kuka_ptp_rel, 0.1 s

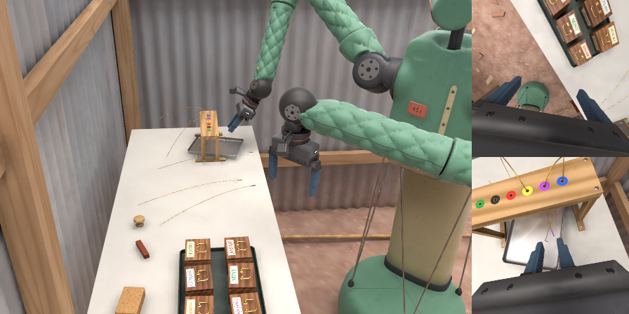R joints 26 131 -79 138 19 -32 116, 300 -736 876, 40 -41 -82, -71 -70 0, 26. L joints 94 15 -80 88 -87 101 -107, 783 -115 1092, 0 0 -100, 0 -100 0, 110. Torso joints 616. Camera 1665 442 1740, -67 -56 -49, -65 76 0

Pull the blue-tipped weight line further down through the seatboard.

R: PTP_REL {A1 -2.68, A2 -0.39, A3 1.77, A4 -0.64, A5 2.71, A6 1.03, A7 -1.15}
L: PTP_REL {A1 0.01, A2 0.04, A3 0.02, A4 0.08, A5 0.01, A6 0.00, A7 0.04}
